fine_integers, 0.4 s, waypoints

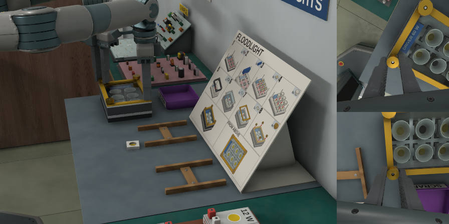R 663 113 78, 0 0 -100, -31 95 0, 24. L 477 204 78, 0 0 -100, 93 -38 0, 24. Base. Camera 1112 -1189 657, -26 87 -42, 96 27 -2
66299,11328,7769,-4982,30973,26,2418,47698,20396,7826,-26085,-17499,15,2380,0,0,0

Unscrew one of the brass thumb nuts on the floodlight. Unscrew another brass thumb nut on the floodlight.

66226,11421,7752,-6933,30605,19,3518,47687,20429,7805,-24881,-19167,34,3480,-5,0,-2
